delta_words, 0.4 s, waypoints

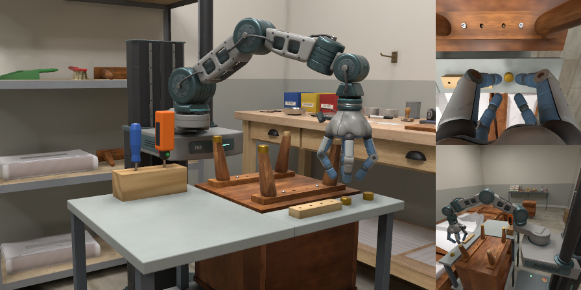R 324 241 1130, 0 100 0, 98 0 -21, 43, tips 0 -31 157, 31 0 157, 0 31 157, -32 0 158. Base. Camera 321, 0 15 99, 100 0 0

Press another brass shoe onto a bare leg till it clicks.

R right 1 down 27 tipaway 0t500500500i499500500m500500500r500500500 B500500500
